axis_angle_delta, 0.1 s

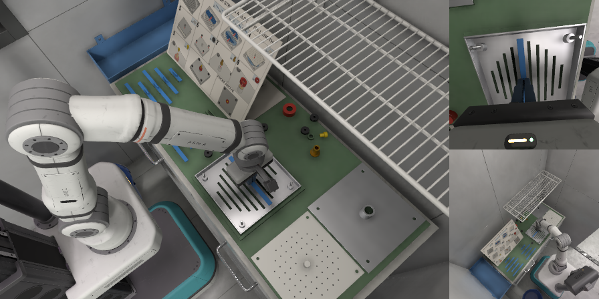R 455 -177 52, 0 1 -100, -100 0 0, 3. Base. Camera 261 -434 868, 21 41 -89, 80 -60 -9

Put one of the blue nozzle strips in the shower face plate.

position: 0.1 0.2 -0.8; rotation: 0.33 -0.94 0.05 0.1; gripper: 0.0
base: 0.0 0.0 0.0
